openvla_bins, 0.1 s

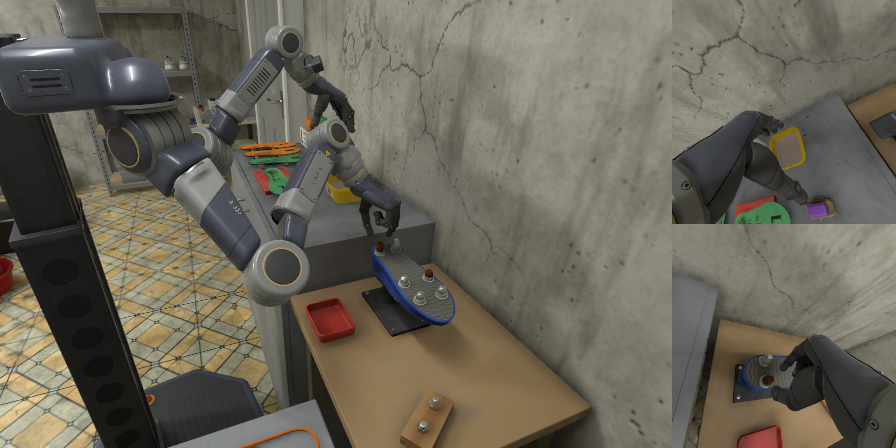R 98 15 858, 0 88 47, 99 7 -13, 14, tips 15 26 125, 15 67 126, 6 44 74, -10 40 66, -21 39 60. L -10 -239 983, 0 88 47, -86 24 -46, 96, tips 15 12 123, 21 -106 124, 4 -106 125, -13 -107 122, -28 -104 102. Base. Camera 608, 0 -89 -47

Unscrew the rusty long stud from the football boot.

129 133 131 128 128 128 39 128 128 128 128 128 128 128 128 128 128 128 128 128 128 128 128 128 128 128 128 128 255 128 128 128 128 128 128 128 128 128 128 128 128 128 128 128 128 128 128
